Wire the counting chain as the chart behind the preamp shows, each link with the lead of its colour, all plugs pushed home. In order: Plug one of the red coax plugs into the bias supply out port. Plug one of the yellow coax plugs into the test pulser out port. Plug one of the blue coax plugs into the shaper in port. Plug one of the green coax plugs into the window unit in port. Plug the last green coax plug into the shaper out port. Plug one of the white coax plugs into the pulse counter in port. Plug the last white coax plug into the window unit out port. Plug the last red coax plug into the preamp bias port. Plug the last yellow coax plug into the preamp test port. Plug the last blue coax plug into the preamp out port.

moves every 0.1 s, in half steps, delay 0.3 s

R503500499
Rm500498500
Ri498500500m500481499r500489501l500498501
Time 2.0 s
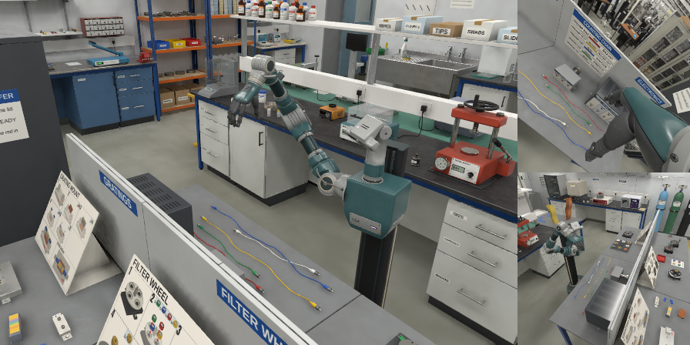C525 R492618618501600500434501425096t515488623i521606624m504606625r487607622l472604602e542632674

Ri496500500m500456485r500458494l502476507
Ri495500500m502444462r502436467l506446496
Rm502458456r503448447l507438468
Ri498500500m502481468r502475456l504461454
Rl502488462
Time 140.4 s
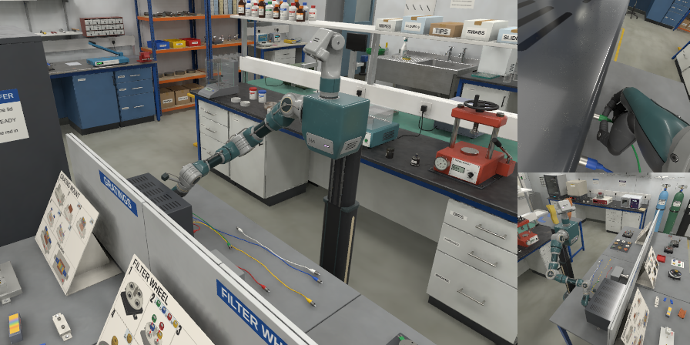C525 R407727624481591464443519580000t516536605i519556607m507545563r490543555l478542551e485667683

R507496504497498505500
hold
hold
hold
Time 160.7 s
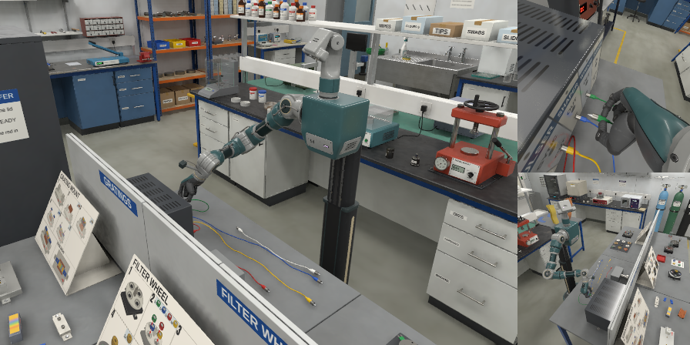C525 R426710618481591464441519578001t518535607i521555609m507546561r489543555l478542550e488666689

hold
R494500492506504493500
R484500483510510486500
R479500480510510484500
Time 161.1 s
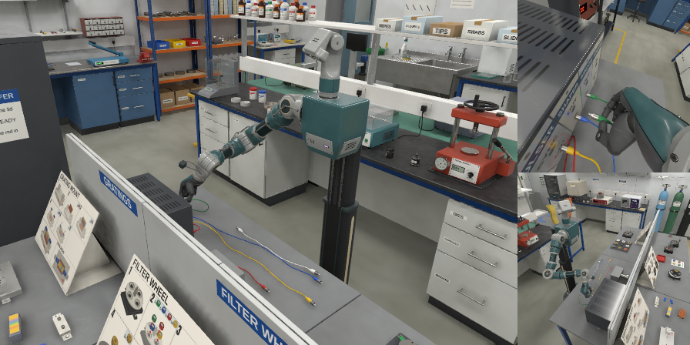C525 R426710618481591464441519578001t517535606i519555608m507546562r489543555l478542550e488666689

R482500481510508486500
R490498491506506491500
R499496498
hold
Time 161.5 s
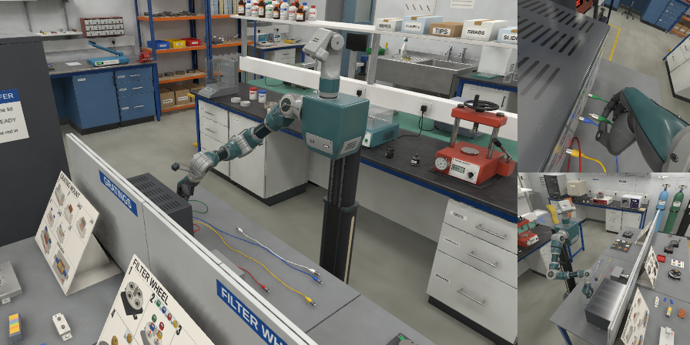C525 R423711615487594470446519582001t517535606i519555608m507546563r489543555l478542550e484668681

hold
hold
R502498494
R500496492
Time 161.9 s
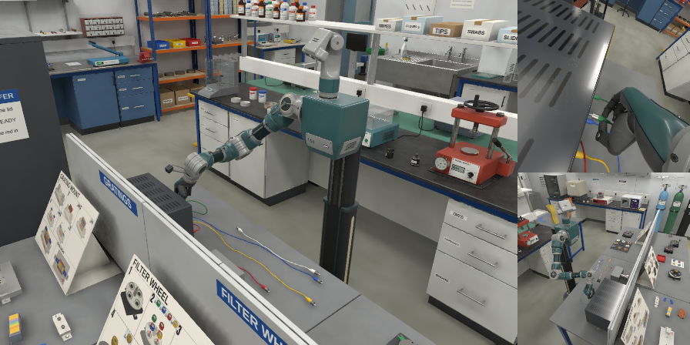C525 R421711614490596473449519584001t517535606i519555608m507546563r489543555l478542550e482668676

R498496491
R496498493
R494498492500502500500
R494498492500506500500
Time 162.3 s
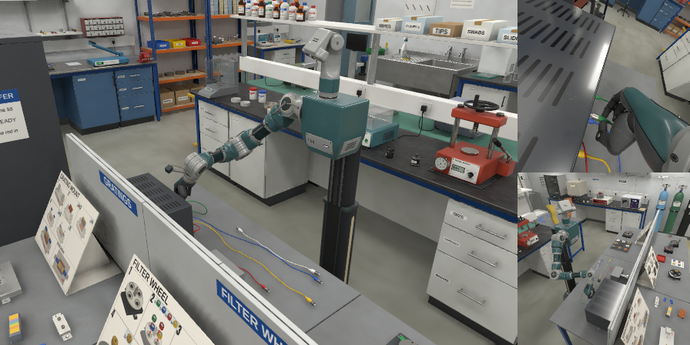C525 R421710613490596473449519584001t517535606i519555608m507546563r489543555l478542550e482669676

R494498490500508500500t503515492i503486491r500500501
R492498490500506500500t504518490i504484489
R492498490499504502500t505520488i504482487
R490498489498504501500t505522486i505480485
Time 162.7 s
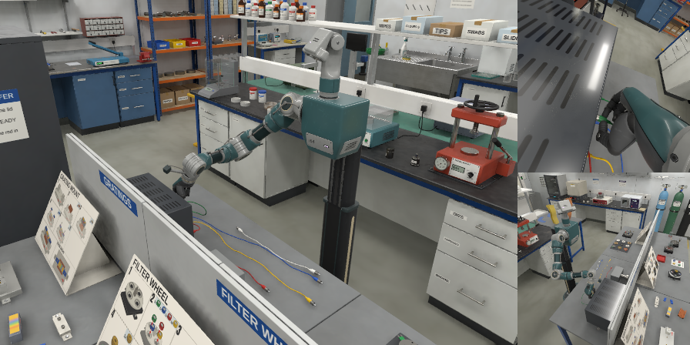C525 R420710612490596473450518585001t517535606i519555608m507546563r489543555l478542550e481669673

R490498489498504499500t506524484i505478483
R489498487500504500500t506525483i505477482
R487498486499504502500i506477482
R485498486t506524484
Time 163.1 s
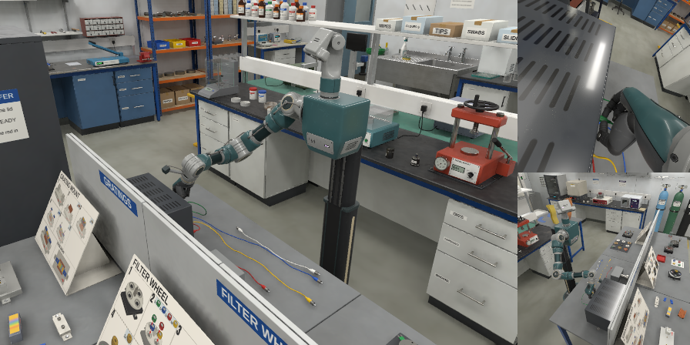C525 R419710611489596473454519587000t516535606i519555608m507546563r490543556l478542551e481669671

R485498486
R485498486
R486498484500500500500
hold
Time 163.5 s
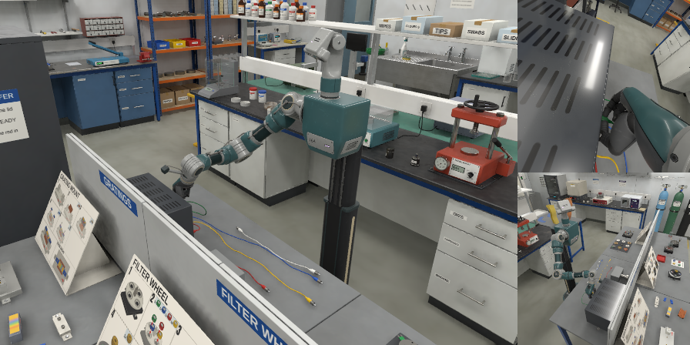C525 R419710611488596474456518588000t515536606i519555608m507546563r490543556l478542551e481670669

hold
hold
R489498489498496501500
R488498491498494501500
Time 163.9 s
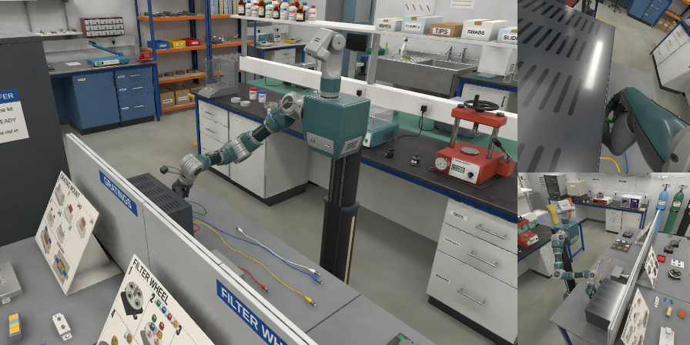C525 R418710611488596474457518588000t513536605i519555608m507546563r490543556l478542551e480670668

R488498491500494500500
R490500491500494500500
R492498492
R491498489
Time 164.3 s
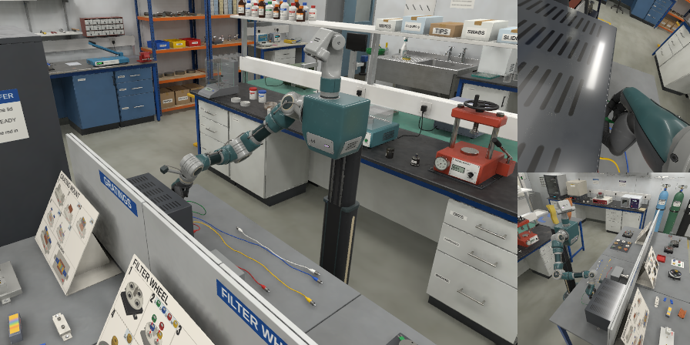C525 R418710611488596473454519587000t513536606i519555608m507546563r490543556l478542551e481669669

R491498487500498500500
hold
hold
R498498493497500505500
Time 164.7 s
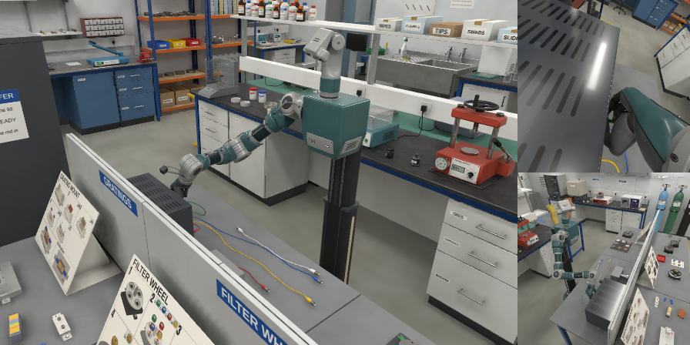C525 R417710611489596473453519586000t513536606i519555608m507546563r490543556l478542551e480669670

R503498497493500511500
R508498500492500512500
R512498501495500511500
R510496501496500507500
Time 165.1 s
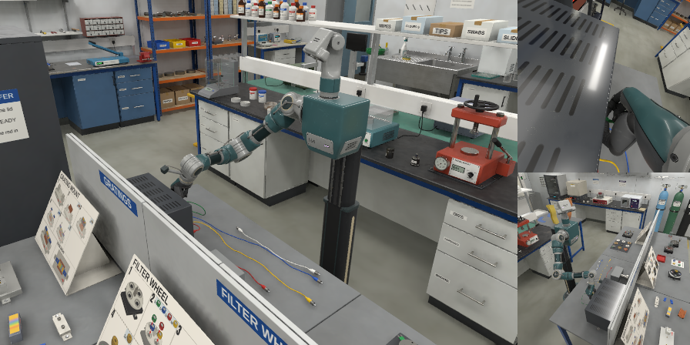C525 R417710611486595472452519586000t513536606i519555608m507546563r490543556l478542551e481669671

R508496500
hold
hold
R505496497t503513493i503487492
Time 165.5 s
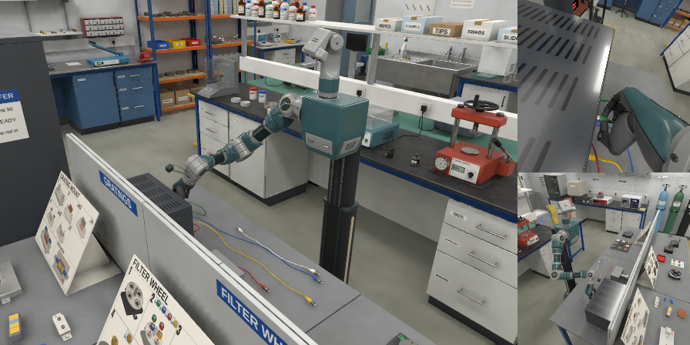C525 R418711611481593468451519585000t515536606i519555608m507546563r490543556l478542551e483670675

R503496497t499500500i500499500
R503494497t500499500i500501500
R503494497t500498500i500501500
R506488502t501498499i500501499e493492504
R514482504t500497500i500501499
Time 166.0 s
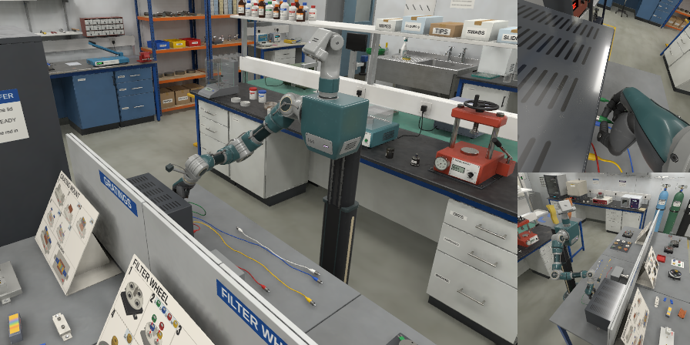C525 R418710611480593468451519585000t515535607i519555609m507546563r490543556l478542551e483670675

R532476503502494501500t501492501i499509498m500499504r500498503l500499503
R555474496501486502500t501495500i499510498m500499506r500499503
R582482481501472502500t502498500i499507499r500498506l501498506
R606494467503462505500i500501500m500500506r500499504l501499503e518500532
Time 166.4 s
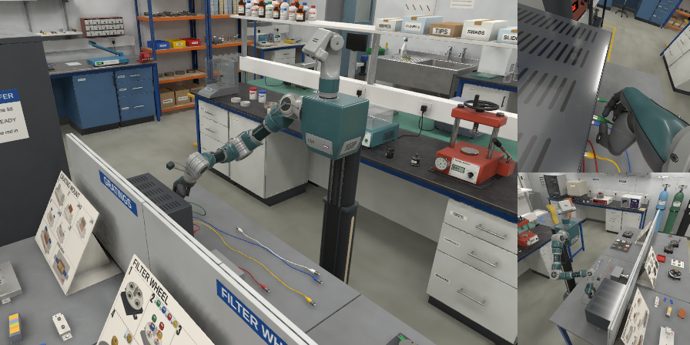C525 R419708611480593468451519585005t515532606i518559609m507546563r490543556l478542551e483669676

R621502458503456505500m500499505e519502528
R627502453501454504500m500499505r500500502l500500502e519506522
R628504449501452504500r500500502e520510512
R626508447501452504500r500500502e518514503
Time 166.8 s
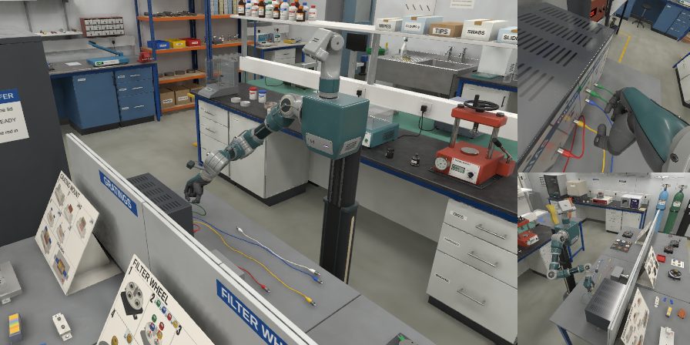C525 R439705606485593466432516572012t517528607i517567608m507544570r490541562l478540556e486669682

R623514444501452504500r500500502l500500502e519520493
R619518441499450504500e518524486
R620520439499450504500l501500501e520526480
R620522439498450506500r500499501e521526475
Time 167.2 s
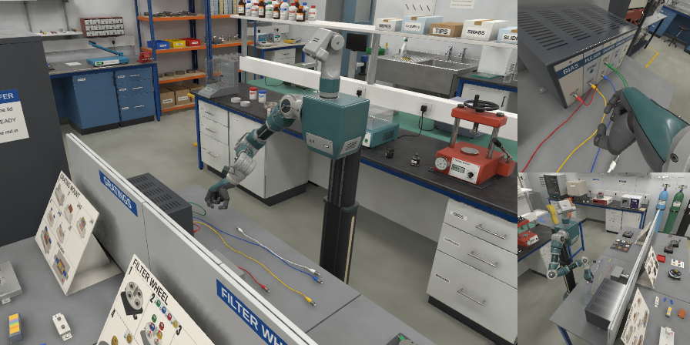C525 R466706595495593463411513544011t517529607i517566608m507544574r490541564l478540558e490672684

R619522437497450505500e520528470
R619522437497450503500e521528466
R618522439497450503500e521526460
R617524436497450503500e520524458
